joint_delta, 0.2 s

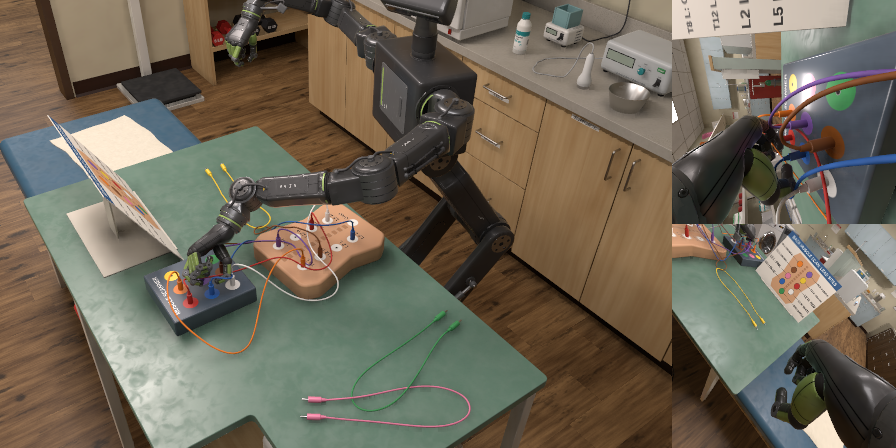R joints 82 91 -60 101 110 -77 -23, 404 -430 1108, -1 1 -100, 81 58 0, 11, tips 17 28 107, 17 66 108, 6 43 74, -10 40 66, -21 39 60. L joints 91 34 -105 66 38 -62 28, 695 365 975, 11 72 -69, -99 16 1, 12, tips 17 -28 108, 17 -66 107, 6 -44 73, -10 -40 63, -21 -39 59. Torso joints 431. Base. Camera 806 1438 1989, -28 -73 -62, -94 35 1

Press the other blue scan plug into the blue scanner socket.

R500501500501500500500500t500500500i500500500m500500500l500500500 L501500501500501499499504t500504500i499500500m499500501r500500501l500500500 B500500500
